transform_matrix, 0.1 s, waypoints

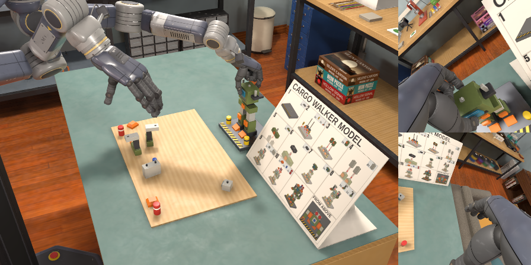R 483 -62 411, 0 0 -100, 100 0 0, 96, tips 15 -12 123, 21 106 124, 4 106 125, -13 107 122, -28 104 102. L 675 446 188, 1 0 -100, -79 -61 -1, 29, tips 15 -16 124, 15 -74 125, 6 -45 63, -10 -43 56, -22 -42 51. Base. Camera 827 -809 914, -20 78 -59, 97 25 -1
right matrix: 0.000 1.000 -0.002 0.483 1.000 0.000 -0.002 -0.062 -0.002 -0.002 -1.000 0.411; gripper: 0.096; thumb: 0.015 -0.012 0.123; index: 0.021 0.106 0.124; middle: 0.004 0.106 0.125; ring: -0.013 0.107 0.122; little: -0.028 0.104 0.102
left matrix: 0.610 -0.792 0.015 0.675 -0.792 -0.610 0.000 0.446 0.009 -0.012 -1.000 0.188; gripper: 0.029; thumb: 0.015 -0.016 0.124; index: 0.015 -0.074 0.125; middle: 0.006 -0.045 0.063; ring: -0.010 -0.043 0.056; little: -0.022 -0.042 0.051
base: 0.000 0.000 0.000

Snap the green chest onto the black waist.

right matrix: 0.000 1.000 -0.001 0.483 1.000 0.000 -0.001 -0.061 -0.001 -0.001 -1.000 0.410
left matrix: 0.610 -0.792 0.013 0.675 -0.792 -0.611 0.000 0.446 0.008 -0.010 -1.000 0.182; gripper: 0.013; thumb: 0.019 -0.057 0.110; index: 0.020 -0.035 0.110; little: -0.021 -0.041 0.052
